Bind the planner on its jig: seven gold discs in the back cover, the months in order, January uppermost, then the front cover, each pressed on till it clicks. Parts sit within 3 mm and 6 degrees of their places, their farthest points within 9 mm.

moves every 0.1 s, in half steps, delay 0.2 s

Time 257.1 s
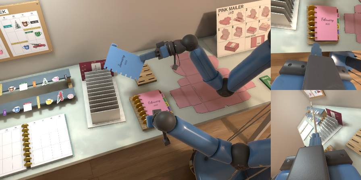C550 R517696462407536498519555581001e628729450 L529733405490582556598500518000e608712353

R562544450477530510500
R560546451478530512500
R559550453478528512500
R559550453478528512500
R557550453478530512500
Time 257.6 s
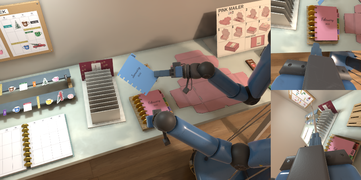C550 R534708448405527517532572561001e658732445 L530733405490582556598500518000e608712353

R553548456478528512500
R552548458478528512500
R548546463478528514500
R543544466478528514500
R538542471478528514500
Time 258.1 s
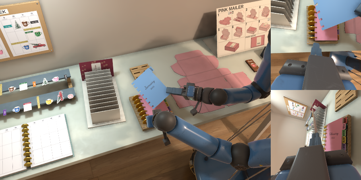C550 R549722436410522537536586535001e667730455 L530733405490582556598500518000e608712353

R532538474480526514500
R527534479484522511500
R517530483487516508500
R506526491492510503500
R499520496
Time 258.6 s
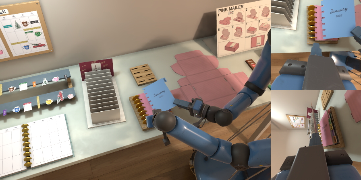C550 R557732429417520552531594513001e661731456 L530733405490582556598500518000e608712353

R498510500
hold
hold
hold
R491510495 L501500526
R483520493 L501502555
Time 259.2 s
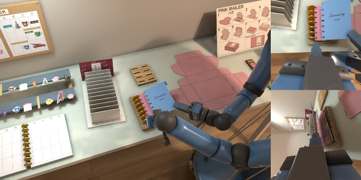C550 R557735429418520553531594511001e660731455 L530733405490582556598500518000e608712353

R479520494 L502504579
R476512492 L501506589
R478506492 L501510587
R483502493 L497516578
R489500496 L492526558
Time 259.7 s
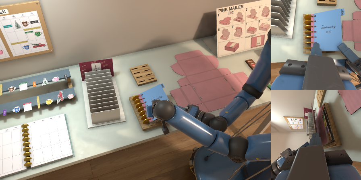C550 R552739427418520553531594511001e657732451 L530734423490583556598500517000e607707362

L490530536
L495520515
hold
hold
L500498500
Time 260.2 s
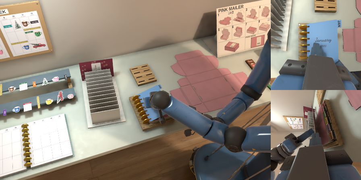C550 R550739427418520553531594511001e656732450 L528740434490583555598500518000e605704367

hold
R500498498500500502500 L500502500
L500512500
R502500500500500500512 L500520500
L500514502
R500498500 L500506500
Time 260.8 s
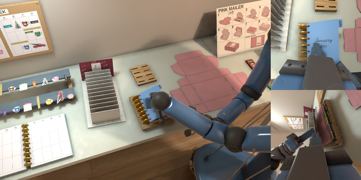C550 R550739427418520554531595511001e656732450 L528743434490582556598500517000e605704367

hold
R502500500 L500502500
R509510503502500502500 L502506500
R517518507 L502510502
R528516511502500502500 L504514501
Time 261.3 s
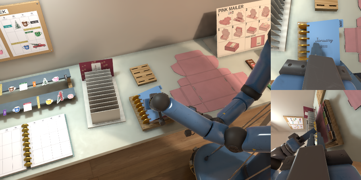C550 R551740427418520554530595512013e656732451 L528744434490582556598500518000e605705367

R537508512502500502500 L502518502
R541498515 L502522502
R538492518502500498500 L501522504
R524490522505494493500 L501530504
R508488531508488486500 L501534506
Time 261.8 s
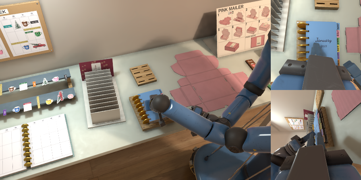C550 R560741430418518554530594514013e662730458 L528746434489582556598501518000e606705367

R488488539511482480500 L501536506
R473488545514480475500 L501532506
R462486549516478475500 L501510504
R454482553518476475500 L502482502
R449480556520476476500 L503452493
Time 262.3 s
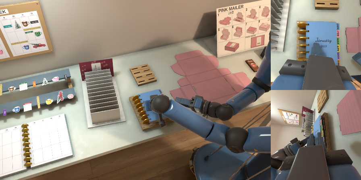C550 R558737440414528542543585530013e674728460 L528746434489582556598501518000e606705367

R447476558521476480500 L502430479
R442474561524476484500 L503442451
R436476562524476486500 L503468426
R428480564522474486500 L500488409
R422478566522472488500 L499496403
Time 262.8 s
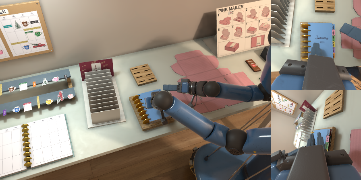C550 R542731457412537529547568556013e671730446 L529733425490582556598501518000e606707362

R422478566520470488500 L501498414
R424478566520468488500 L502498431
R424478566519466491500 L501498461
R424480564517466491500
R424482562517466491500 L500500500
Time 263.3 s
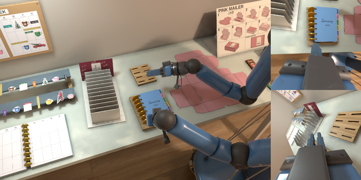C550 R521725475410543511534551579013e643732447 L529733405490582556598500518000e608711353

R425482560517466491500
R429482559515466491500
R432484555515466491500
R436488550515466491500
R441490547515466491500
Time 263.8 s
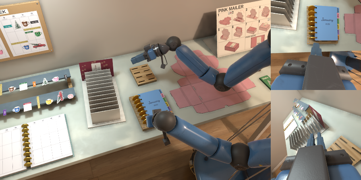C550 R500721492414550489509536593013e615723464 L529733405490582556598500518000e608711353

R446492540517466491500
R453494533515468491500
R460498525513472494500
R469502518511478494500
R479506506508488497500
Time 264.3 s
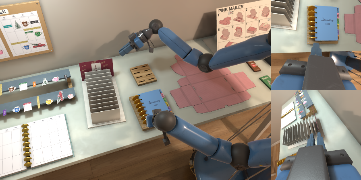C550 R486719502424559471481523595013e596705479 L529733405490582556598500518000e608711353

R486508498
R493506497500500500500
hold
hold
R489510494
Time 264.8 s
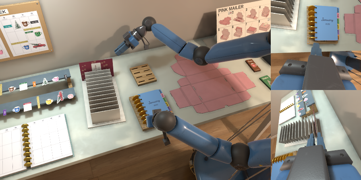C550 R482720503427561468476521595013e592701481 L529733405490582556598500518000e608711353

R474522488
R465528484
R462530482
R465530484
R471524487
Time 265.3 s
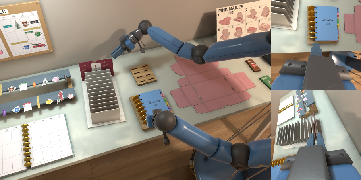C550 R475726500427561468476521595013e588697480 L529733405490582556598500518000e608711353

R484512493
R496502499
hold
R502500500500500500487
hold
hold
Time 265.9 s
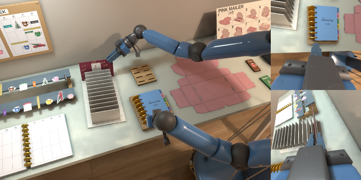C550 R471730498427561468476521595013e585694479 L529733405490582556598500518000e608711353

hold
hold
hold
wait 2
R505482503
R510466508
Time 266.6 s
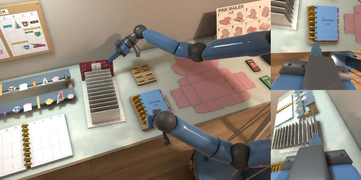C550 R471730498427561468476521595000e585694479 L529733405490582556598500518000e608711353

R515448514
R520436519
R520426521
R520426521
R522426521
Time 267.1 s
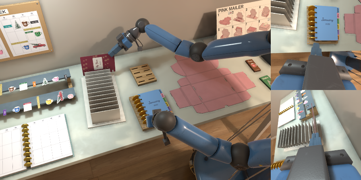C550 R475718502427561468476521595000e586694481 L529733405490582556598500518000e608711353

R522426521
R520424521
R522428519498500500500
R527444505494508501500
R532462488490516504500
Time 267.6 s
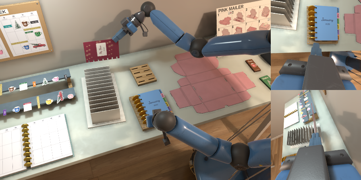C550 R480697507427561468476521595000e586690486 L529733405490582556598500518000e608711353

R538480473485522509500
R542490462482524511500
R547502453482528511500
R551510446480530512500
R554516438480528512500
